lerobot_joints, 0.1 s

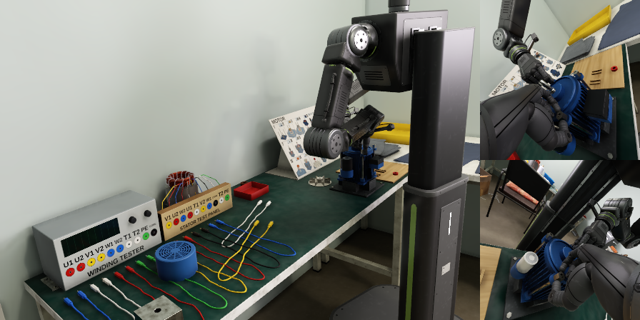R joints 67 33 -109 96 113 -66 -105, 311 -82 167, -10 5 -99, -91 41 11, 9, tips 14 24 91, 15 55 92, 5 37 62, -9 34 55, -18 33 50. L joints -7 31 -76 131 -33 -71 52, 199 -10 168, 9 -5 -99, -87 49 -11, 9, tips 15 -24 90, 15 -55 92, 6 -37 62, -9 -34 55, -18 -33 50. Torso joints 871. Base. Camera -779 1151 627, 81 -50 -29, -55 -83 -8
{"right_j1.pos": 67.4, "right_j2.pos": 32.6, "right_j3.pos": -108.8, "right_j4.pos": 96.0, "right_j5.pos": 113.2, "right_j6.pos": -65.7, "right_j7.pos": -105.0, "right_grip.pos": 12, "right_thumb_x.pos": 14.3, "right_thumb_y.pos": 23.6, "right_thumb_z.pos": 90.9, "right_index_x.pos": 14.8, "right_index_y.pos": 54.9, "right_index_z.pos": 91.9, "right_middle_x.pos": 5.5, "right_middle_y.pos": 36.5, "right_middle_z.pos": 62.3, "right_ring_x.pos": -8.6, "right_ring_y.pos": 33.8, "right_ring_z.pos": 55.3, "right_little_x.pos": -18.3, "right_little_y.pos": 33.2, "right_little_z.pos": 49.8, "left_j1.pos": -6.7, "left_j2.pos": 30.8, "left_j3.pos": -76.3, "left_j4.pos": 130.9, "left_j5.pos": -32.7, "left_j6.pos": -71.2, "left_j7.pos": 51.8, "left_grip.pos": 12, "left_thumb_x.pos": 14.6, "left_thumb_y.pos": -23.7, "left_thumb_z.pos": 90.0, "left_index_x.pos": 14.7, "left_index_y.pos": -54.5, "left_index_z.pos": 91.7, "left_middle_x.pos": 5.6, "left_middle_y.pos": -36.9, "left_middle_z.pos": 61.7, "left_ring_x.pos": -8.6, "left_ring_y.pos": -33.8, "left_ring_z.pos": 55.3, "left_little_x.pos": -18.2, "left_little_y.pos": -33.0, "left_little_z.pos": 49.8, "t1.pos": 870.8, "forward.pos": 0.0, "left.pos": 0.0, "turn_left.pos": 0.0}

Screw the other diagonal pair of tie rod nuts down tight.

{"right_j1.pos": 67.5, "right_j2.pos": 32.5, "right_j3.pos": -108.9, "right_j4.pos": 96.0, "right_j5.pos": 113.2, "right_j6.pos": -65.9, "right_j7.pos": -104.7, "right_grip.pos": 10, "right_thumb_x.pos": 14.3, "right_thumb_y.pos": 25.6, "right_thumb_z.pos": 90.9, "right_index_x.pos": 14.8, "right_index_y.pos": 52.9, "right_index_z.pos": 91.8, "right_middle_x.pos": 5.5, "right_middle_y.pos": 36.6, "right_middle_z.pos": 62.5, "right_ring_x.pos": -8.7, "right_ring_y.pos": 33.9, "right_ring_z.pos": 55.4, "right_little_x.pos": -18.0, "right_little_y.pos": 33.3, "right_little_z.pos": 49.2, "left_j1.pos": -6.8, "left_j2.pos": 30.7, "left_j3.pos": -76.4, "left_j4.pos": 130.8, "left_j5.pos": -33.1, "left_j6.pos": -71.4, "left_j7.pos": 51.8, "left_grip.pos": 10, "left_thumb_x.pos": 14.6, "left_thumb_y.pos": -24.7, "left_thumb_z.pos": 91.0, "left_index_x.pos": 14.7, "left_index_y.pos": -52.5, "left_index_z.pos": 91.7, "left_middle_x.pos": 5.6, "left_middle_y.pos": -37.0, "left_middle_z.pos": 61.8, "left_ring_x.pos": -8.6, "left_ring_y.pos": -33.9, "left_ring_z.pos": 55.5, "left_little_x.pos": -18.0, "left_little_y.pos": -33.0, "left_little_z.pos": 49.9, "t1.pos": 870.8, "forward.pos": -0.1, "left.pos": 0.0, "turn_left.pos": 0.0}
